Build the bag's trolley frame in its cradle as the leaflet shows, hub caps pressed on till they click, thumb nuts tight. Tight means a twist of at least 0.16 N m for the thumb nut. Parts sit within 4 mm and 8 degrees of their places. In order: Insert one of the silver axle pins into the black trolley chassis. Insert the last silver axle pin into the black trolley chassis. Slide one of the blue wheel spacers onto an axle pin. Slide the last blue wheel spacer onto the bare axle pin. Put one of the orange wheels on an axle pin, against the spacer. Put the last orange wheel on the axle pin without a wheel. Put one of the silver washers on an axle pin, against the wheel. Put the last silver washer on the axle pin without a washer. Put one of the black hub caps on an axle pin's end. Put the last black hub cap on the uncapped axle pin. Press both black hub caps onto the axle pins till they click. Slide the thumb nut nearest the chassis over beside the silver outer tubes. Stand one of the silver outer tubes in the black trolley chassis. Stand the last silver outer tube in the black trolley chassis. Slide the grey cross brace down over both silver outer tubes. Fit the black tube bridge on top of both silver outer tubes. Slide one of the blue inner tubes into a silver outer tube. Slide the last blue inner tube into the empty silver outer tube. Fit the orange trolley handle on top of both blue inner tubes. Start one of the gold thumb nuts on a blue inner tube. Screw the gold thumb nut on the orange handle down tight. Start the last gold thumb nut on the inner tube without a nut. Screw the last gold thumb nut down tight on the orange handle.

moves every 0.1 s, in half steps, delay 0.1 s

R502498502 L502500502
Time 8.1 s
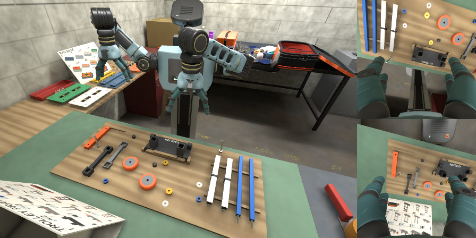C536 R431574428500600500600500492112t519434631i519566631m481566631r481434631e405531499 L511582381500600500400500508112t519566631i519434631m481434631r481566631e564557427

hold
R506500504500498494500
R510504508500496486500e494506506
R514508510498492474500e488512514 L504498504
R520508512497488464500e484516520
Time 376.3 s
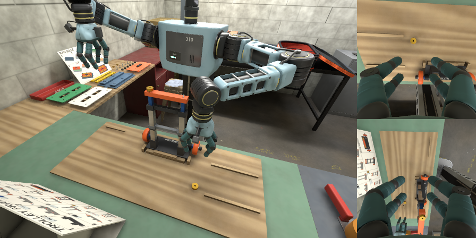C536 R423554414501600501529498596040t518472631i519528631m481528631r481472631e401519485 L519611358500600505402499522052t519534631i519466631m481466631r481534631e590545384

L500632502504424500500
L500632504502432500500
L500626504502442500500
L500604504502462500500
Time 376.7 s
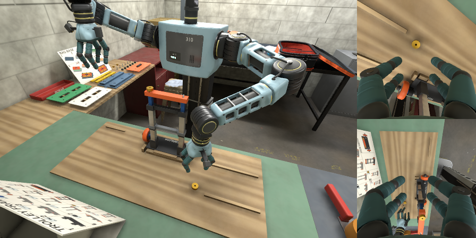C536 R423554414501600501529498596040t518472631i519528631m481528631r481472631e401519485 L520633358498600508403500477052t519534631i519466631m481466631r481534631e587552383

L500580504500478500500
L498546504
hold
hold
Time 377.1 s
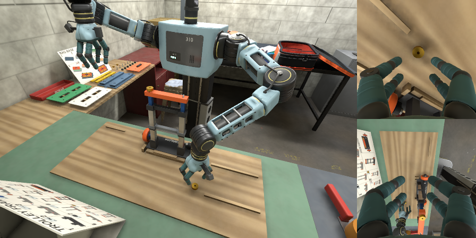C536 R423554414501600501529498596040t518472631i519528631m481528631r481472631e401519485 L520649358497600509409501459052t519534631i519466631m481466631r481534631e583559383

hold
hold
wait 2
L498498502
hold
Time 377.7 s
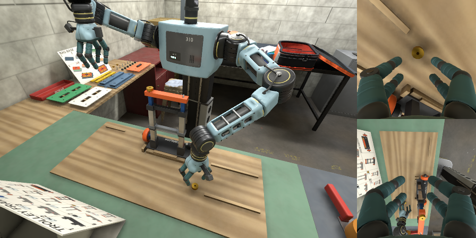C536 R423554414501600501529498596040t518472631i519528631m481528631r481472631e401519485 L519649358496600508409500459052t519534631i519466631m481466631r481534631e583559383

hold
hold
L500512500t500494500i500506500m500506500r500494500
L500526498t500488500i500512500m500512500r500488500
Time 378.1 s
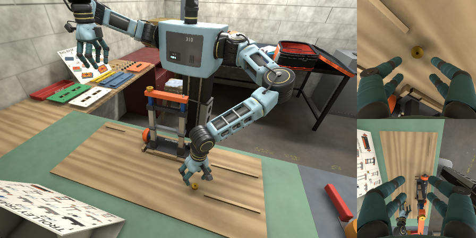C536 R423554414501600501529498596040t518472631i519528631m481528631r481472631e401519485 L519649358496600508409500459051t519534631i519466631m481466631r481534631e583559383

L500538498t500488500i500512500m500512500r500488500
L498540500t500489500i500512500m500512500r500488500
L500532502t500497499i500506499m500505499r500495499
L500522502t500496500i500505500m500504500r500496500
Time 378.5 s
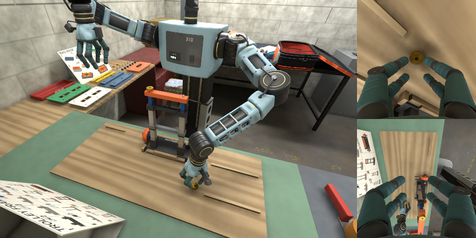C536 R423554414501600501529498596040t518472631i519528631m481528631r481472631e401519485 L519655357497600508409500459024t519519631i519479631m481479631r481521631e581562382

Lt500497499i500505499m500504499r500496499
Lt500492498i500511496m500509497r500490497
Li500512496m500510497r500490497
Lt500491497i500514495m500509497r500491497
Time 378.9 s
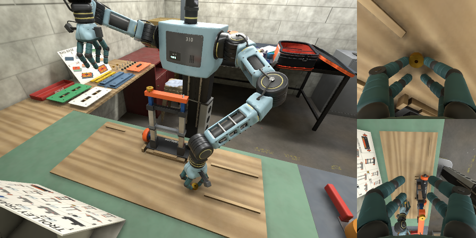C536 R423554414501600501529498596040t518472631i519528631m481528631r481472631e401519485 L519657357497600508409500459023t519519631i519480631m481486629r481514629e580563383

Lt500490497i500515495m500507498r500494498
Lt500489497i500516495m500505498r500495498
Li500516494
hold
Lt500492497i500514495m500499500r500501500
Lt500493498i500512496m500498501r500502501
Li500511497m500497501r500503501
Lm500498501r500501501
L500488502i500512496m500499500
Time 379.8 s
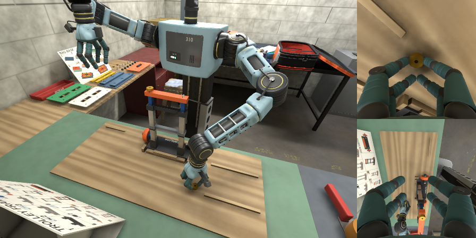C536 R423554414501600501529498596040t518472631i519528631m481528631r481472631e401519485 L519657357496600508409500459022t519519631i519480631m481491628r481508628e580563383

L502466502500498500500i500513496m500501500r500499500
L500430502500486500500
L500396502498470498500e528452498
L500370502498450496500i500511496m500499500r500501500
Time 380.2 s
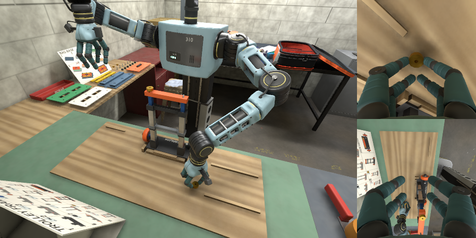C536 R423554414501600502529498596040t518472631i519528631m481528631r481472631e401519485 L519653357496600508409500458022t519519631i519480631m481491628r481509628e582561383

L502358502498434496500t500493498i500510497m500498501r500502500
L500356502500424496500t500494498m500497501
L500360502500418496500
L500364504500414496500t500493498i500511497m500500499r500499500
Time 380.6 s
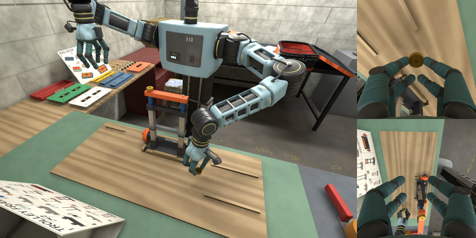C536 R423554414501600501529498596040t518472631i519528631m481528631r481472631e401519485 L519630357496600504429500430022t519519631i519480631m481490628r481510628e589551383

L498368506500410496500t500491497i500513495m500503498r500498499
L496370512500408498500i500515495m500504498r500497498e508456504
L494372516500408498500t500491497r500497499
L490374524500408500500t500490497i500516494m500503499r500497499
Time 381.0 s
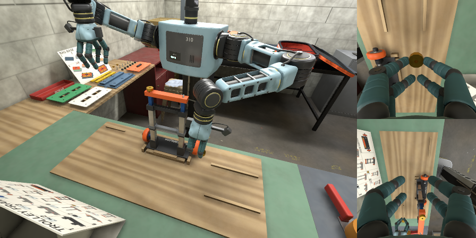C536 R423554414501600502529498596040t518472631i519528631m481528631r481472631e401519485 L519608358495600501473500404022t519518631i519480631m481491627r481509628e592545385

L486376532500410500500
L481380544500410500500i500515495m500501500
L475382556500412500500
L467390574500412502500t500492497i500514495m500500501r500501500e474452496
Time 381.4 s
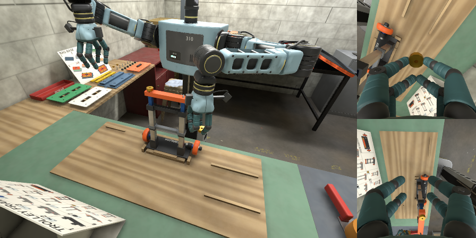C536 R423554414501600502529498596040t518472631i519528631m481528631r481472631e401518485 L517587362495600498526499403022t519518631i519480631m481493627r481507627e593538385

L459402593500416504500i500513496m500499501
L454416607500422504500r500501501
L450430617500434504500t500492498
L455456603500450502500i500515495m500501499r500499500
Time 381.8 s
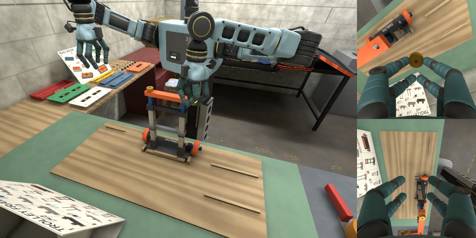C536 R423554414501600502529498596040t518472631i519528631m481528631r481472631e401519485 L510570376495600494569499427022t519518631i519480631m481492628r481508627e588530385

L467492576502470502500
L481516544i500513496m500500499r500500499
Lt500493498i500512496m500498501r500502500
Li500511496m500497501r500503501
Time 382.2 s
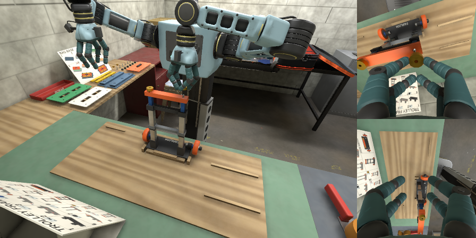C536 R422554414501600501529498596040t518472631i519528631m481528631r481472631e401519485 L504566390495600493583500445022t519519631i519480631m481492627r481508627e581525384

L502502504r500502501
Li500512496m500499500
Lt500492498i500513496m500501500r500499500
Lt500492497i500514495m500502499r500498499
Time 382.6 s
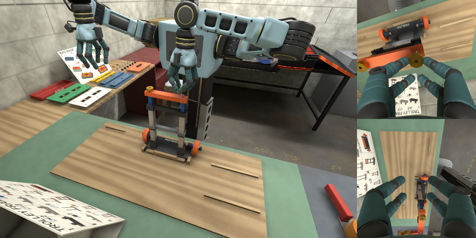C536 R423554414501600501529498596040t518472631i519528631m481528631r481472631e401519485 L504567390495600494583501445022t519519631i519480631m481490628r481510628e581526383

hold
L500502502i500513496m500501500
L500506502m500501500
L500510502498500500500t500491497i500516494m500503499r500497499
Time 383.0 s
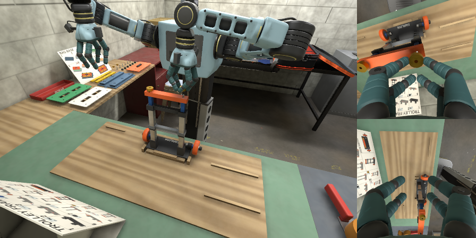C536 R423554414501600501529498596040t518472631i519528631m481528631r481472631e401519485 L504567391495600494583501445022t519518631i519480631m481492627r481508627e581526383

L500512502t500490497i500517494
L500512502498500498500
L500512502i500516494
L500514502m500501500r500499500
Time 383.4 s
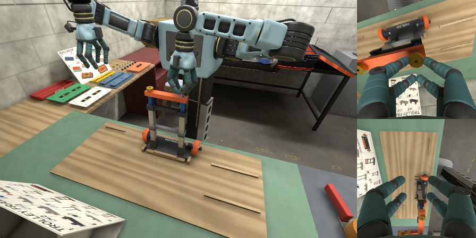C536 R423554414501600501529498596040t518472631i519528631m481528631r481472631e401519485 L503570391496600493583500445022t519518631i519480631m481493627r481507627e581526383

L500514502t500491498i500515495
L502514502t500492498m500501500r500500501
L502512502i500514495m500499500r500501500
L502510502t500493498i500511496m500497501r500502501
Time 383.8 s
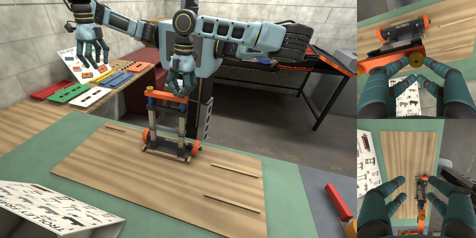C536 R423554414501600501529498596040t518472631i519528631m481528631r481472631e401519485 L503572390496600493583499445022t519518631i519480631m481493627r481507628e580527383

L502498502t500496499i500508498m500495502r500505502
hold
Lr500503501
Li500509497
